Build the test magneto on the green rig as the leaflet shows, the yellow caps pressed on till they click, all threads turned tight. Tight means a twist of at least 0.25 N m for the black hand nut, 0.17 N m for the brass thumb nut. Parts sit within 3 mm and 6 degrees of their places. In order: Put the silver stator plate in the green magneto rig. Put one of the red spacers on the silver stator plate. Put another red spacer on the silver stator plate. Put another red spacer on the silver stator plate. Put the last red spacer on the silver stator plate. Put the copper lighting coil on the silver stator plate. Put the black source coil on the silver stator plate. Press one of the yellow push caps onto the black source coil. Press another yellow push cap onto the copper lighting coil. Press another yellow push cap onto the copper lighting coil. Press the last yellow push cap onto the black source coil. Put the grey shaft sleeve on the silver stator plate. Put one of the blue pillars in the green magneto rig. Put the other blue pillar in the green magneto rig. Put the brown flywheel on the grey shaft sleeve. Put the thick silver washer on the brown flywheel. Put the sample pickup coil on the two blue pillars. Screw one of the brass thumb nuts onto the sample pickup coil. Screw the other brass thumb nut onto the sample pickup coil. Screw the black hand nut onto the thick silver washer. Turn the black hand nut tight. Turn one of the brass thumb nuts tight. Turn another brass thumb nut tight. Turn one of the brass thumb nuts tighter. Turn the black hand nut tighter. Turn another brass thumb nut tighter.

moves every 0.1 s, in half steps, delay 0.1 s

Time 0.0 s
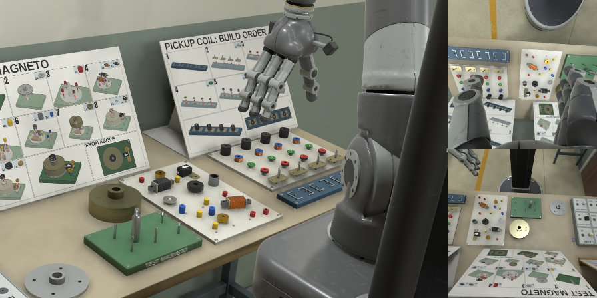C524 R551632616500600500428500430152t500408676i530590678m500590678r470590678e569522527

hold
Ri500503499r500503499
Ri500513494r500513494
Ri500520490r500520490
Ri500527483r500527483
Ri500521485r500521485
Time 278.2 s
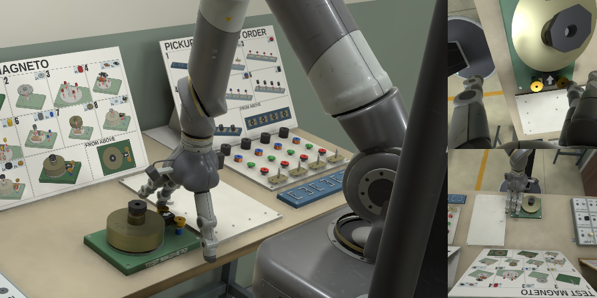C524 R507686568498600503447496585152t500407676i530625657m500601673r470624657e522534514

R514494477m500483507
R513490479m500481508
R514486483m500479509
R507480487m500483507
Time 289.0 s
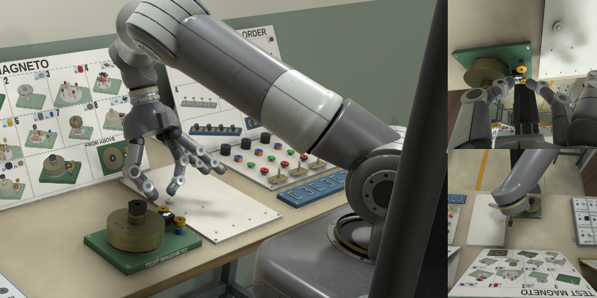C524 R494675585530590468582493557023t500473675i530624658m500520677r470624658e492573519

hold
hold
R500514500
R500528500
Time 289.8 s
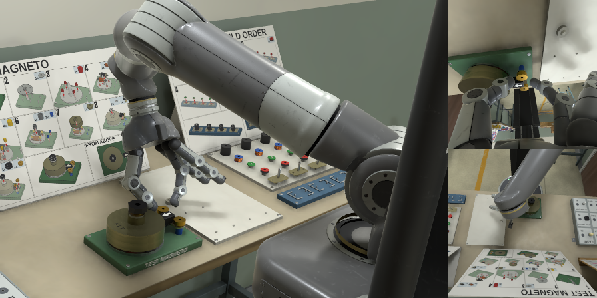C524 R494683585530590467582493557030t500472675i530625657m500525678r470625657e490578521

R500510500
hold
hold
Rt500499501
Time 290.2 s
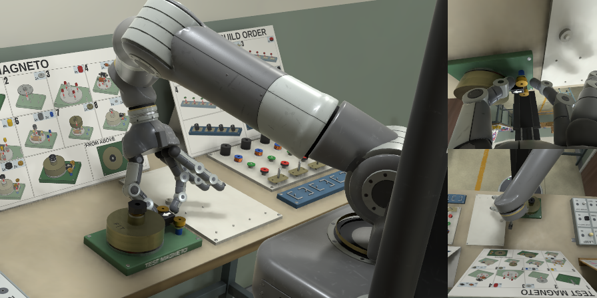C524 R494685585530590467582493556029t500473675i530625657m500525678r470625657e490579521

Rt500503501m500496500
Rt500504501m500495500
Rt500505500m500495500
Rt500502500m500495500
Rm500499499
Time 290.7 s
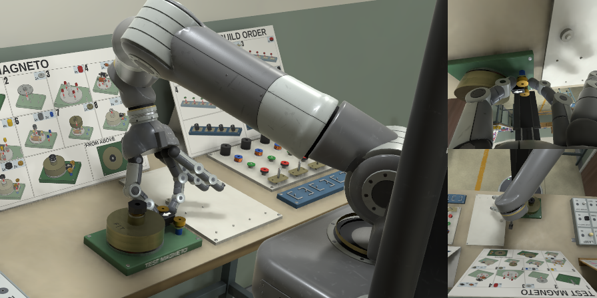C524 R494685585530590467582493557021t500476676i530625657m500521679r470625657e490579521

Rt500511496i500498502m500484494r500498502
Rt500521491i500495505m500470486r500495505
Rt500528487i500491507m500461479r500492507
Ri500492507r500492507
R500498500500502500500i500492506r500492506
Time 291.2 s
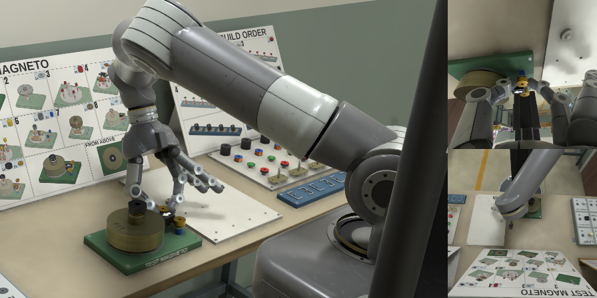C524 R494685585530590467582493556017t500479675i530617663m500519677r470619662e490579521

R500498502500506500500i500492506m500462479r500492506
R501498502500512500500i500492505r500493505
R501498502500516500500i500493505r500494504
R501498502500522500500i500494504r500498502
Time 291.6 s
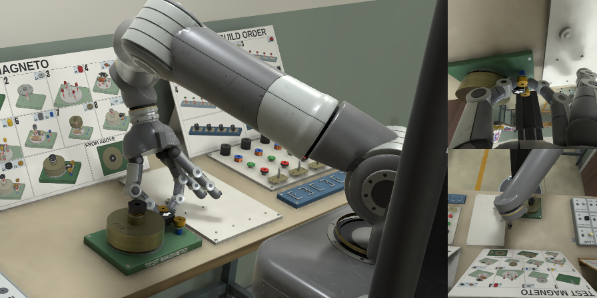C524 R494685585528590465586493551016t500479675i530608670m500518677r470609669e490580522

R503498503500530500500r500498501
R503498503500538500500i500501499
R503498503500544500500i500501499r500500499
R504498501500548500500i500500499
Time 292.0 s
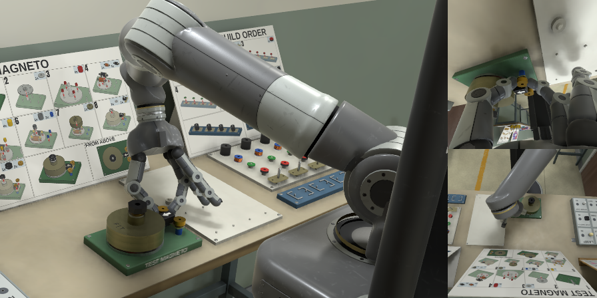C524 R494685585519590460596493529016t500479675i530605672m500518677r470603674e492580525

R506498501500550500500i500497501e502506509
R506498501500550500500i500495502
R504500499500548500500i500494503
R502500499500530500500i500493503r500506496
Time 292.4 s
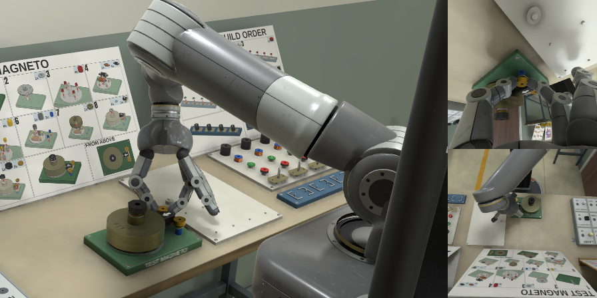C524 R494685586504590456599492493016t500479675i530601673m500518677r470602674e492581527

hold
hold
R501502496500502502500t500521491m500471486r500504497
Rt500507498i500501500m500490497r500501499
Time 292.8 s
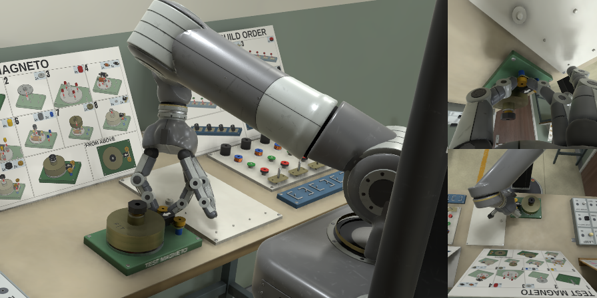C524 R495685586500590456598492485016t500478675i530595676m500518677r470603674e492581527

Rt500499500m500501500r500501500
Rt500498500m500502500r500502499
R500502498t500497499m500503500
Rm500503500
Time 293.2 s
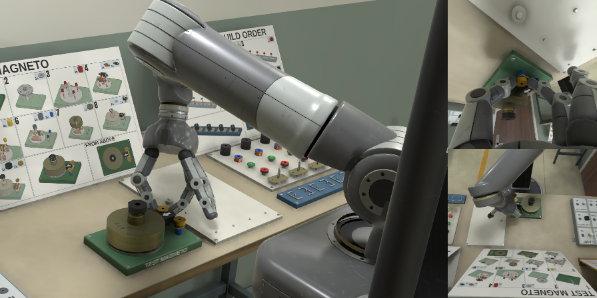C524 R495685586500590456598493484021t500475676i530597676m500520677r470602674e492581527

Rt500498500i500505497m500504501r500504497
hold
R500500500500496500500
R498500500500474500500m500502500r500505497
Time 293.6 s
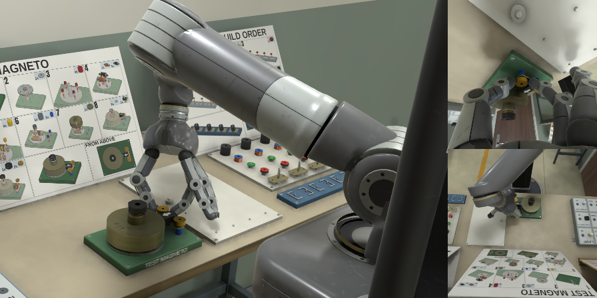C524 R495685585500590456599493485027t500473676i530601673m500523677r470601675e492581527

R496500499500450500500m500501500
R494500501500434500500i500511494r500508495
R494500499500426500500t500499500i500517490r500513491
R494500499500428500500i500517489m500501500r500509493e488498472
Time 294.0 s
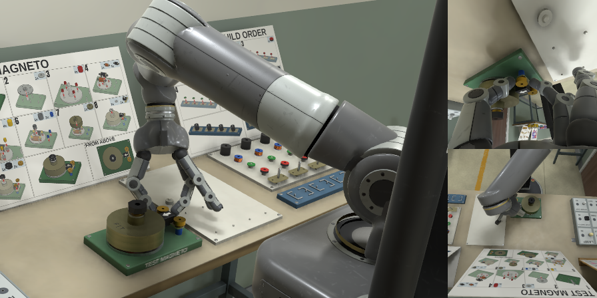C524 R494685585519590460595493531028t500473676i530612667m500524677r470609670e492580525

R495498497500440500500i500511491r500513490
R497500497500466498500i500506494m500501501r500511491
R500500500500488498500i500505496r500509493
R500500498500498500500i500503498
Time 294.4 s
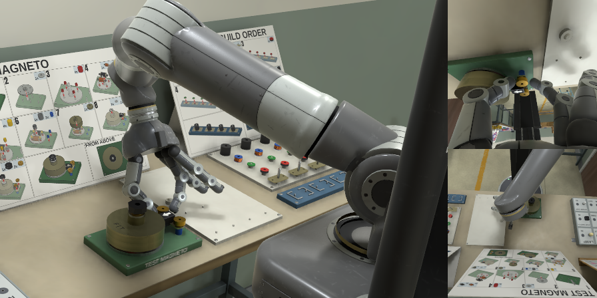C524 R494685586531589467582493557029t500473676i530619662m500526678r470623659e490579521

R500500498i500503497
Rt500503501i500504496m500495500r500501499
Rt500504501m500494500r500501499
Rt500505500m500494500
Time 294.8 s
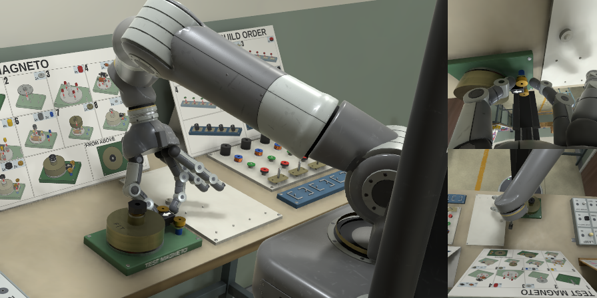C524 R494685585530590467582493557023t500475676i530624658m500522678r470624657e490579521

R500500500t500506500m500494500
Rt500505498i500500501m500493497
Rt500515494i500494505m500477490r500495504
Rt500524489i500493506m500464481r500493506
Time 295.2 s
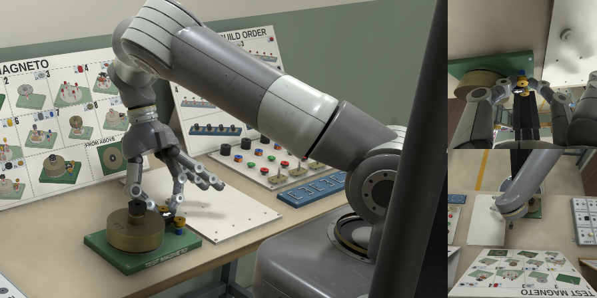C524 R494685585530590467582493557018t500478676i530624658m500519678r470623658e490579521

Rt500527487i500490508m500460478r500493506
Ri500494505r500492506
R500498500500504500500i500496503r500492506
R500498500500506500500i500498501r500492506
